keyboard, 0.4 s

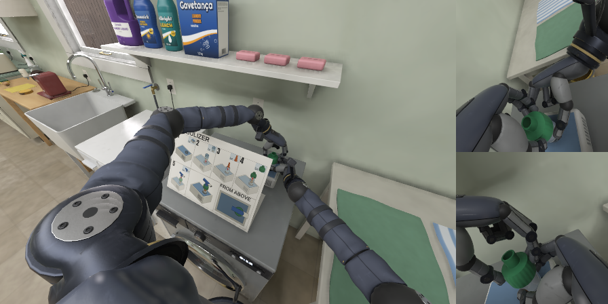R 205 539 522, -56 45 70, 78 0 63, 33, tips 16 21 124, 24 68 125, 6 68 125, -10 43 56, -22 42 51. L 199 500 526, 0 100 0, -100 0 8, 41, tips 16 -18 124, 24 -74 125, 6 -74 125, -10 -43 56, -22 -41 51. Base. Head 42 42. Camera 645, 0 67 74, 100 0 0

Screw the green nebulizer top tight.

R> x15 L> w1 e37 x15 thumb 0 -5 -3 index -1 2 -1 middle 0 2 -1
